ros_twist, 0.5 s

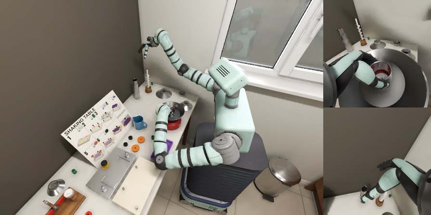R 672 -337 433, 42 35 -84, 68 -73 3, 81, tips 13 -10 103, 18 89 104, 3 90 105. L 401 -120 128, -46 -36 -81, -63 77 1, 55, tips 13 -5 105, 18 -72 105, 3 -73 105. Base. Camera 284 652 898, 17 -71 -69, -97 -24 0

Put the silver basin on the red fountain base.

right_twist: {linear: {x: 0.000, y: 0.000, z: 0.000}, angular: {x: 0.00, y: 0.00, z: 0.00}}
right_gripper: {position: 0.081}
right_thumb: {thumb_x: 0.000, thumb_y: 0.000, thumb_z: 0.000}
right_index: {index_x: 0.000, index_y: 0.000, index_z: 0.000}
right_middle: {middle_x: 0.000, middle_y: 0.000, middle_z: 0.000}
left_twist: {linear: {x: 0.000, y: 0.000, z: -0.039}, angular: {x: 0.00, y: 0.00, z: 0.00}}
left_gripper: {position: 0.040}
left_thumb: {thumb_x: 0.000, thumb_y: 0.000, thumb_z: 0.000}
left_index: {index_x: 0.000, index_y: 0.000, index_z: 0.000}
left_middle: {middle_x: 0.000, middle_y: 0.000, middle_z: 0.000}
cmd_vel: {linear: {x: 0.000, y: 0.000}, angular: {z: 0.000}}
